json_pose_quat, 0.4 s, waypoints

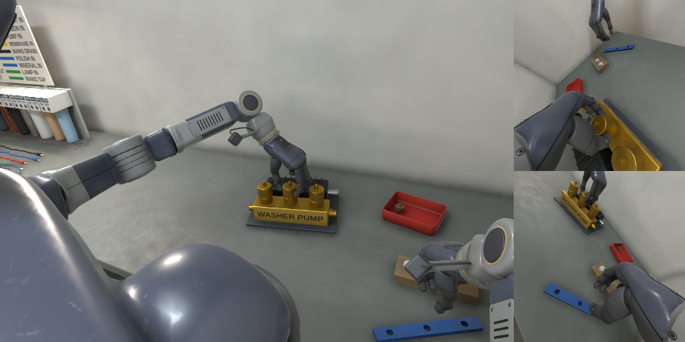R 447 -339 96, 0 0 -100, 84 54 0, 27, tips 15 26 124, 24 68 126, 6 68 125, -10 40 67, -21 39 60. L 617 26 106, -1 0 -100, -3 100 0, 34, tips 16 -22 124, 24 -70 125, 6 -71 126, -10 -40 66, -21 -39 60. Base. Camera -1 -334 594, 69 51 -51, 54 -84 -11
{"right": {"position": [0.447, -0.339, 0.096], "rotation": [0.000, 0.479, 0.878, 0.000], "gripper": 0.027, "thumb": [0.015, 0.026, 0.124], "index": [0.024, 0.068, 0.126], "middle": [0.006, 0.068, 0.125], "ring": [-0.010, 0.040, 0.067], "little": [-0.021, 0.039, 0.060]}, "left": {"position": [0.617, 0.026, 0.106], "rotation": [0.003, 0.017, -1.000, 0.001], "gripper": 0.034, "thumb": [0.016, -0.022, 0.124], "index": [0.024, -0.070, 0.125], "middle": [0.006, -0.071, 0.126], "ring": [-0.010, -0.040, 0.066], "little": [-0.021, -0.039, 0.060]}, "base": [0.000, 0.000, 0.000]}

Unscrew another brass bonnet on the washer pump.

{"right": {"gripper": 0.026, "thumb": [0.015, 0.026, 0.125], "index": [0.023, 0.068, 0.126], "little": [-0.021, 0.039, 0.059]}, "left": {"position": [0.618, 0.026, 0.107], "rotation": [0.001, 0.092, -0.996, -0.002], "gripper": 0.015, "thumb": [0.017, -0.047, 0.117], "index": [0.022, -0.058, 0.122], "middle": [0.006, -0.059, 0.121], "ring": [-0.010, -0.040, 0.063], "little": [-0.021, -0.039, 0.057]}}
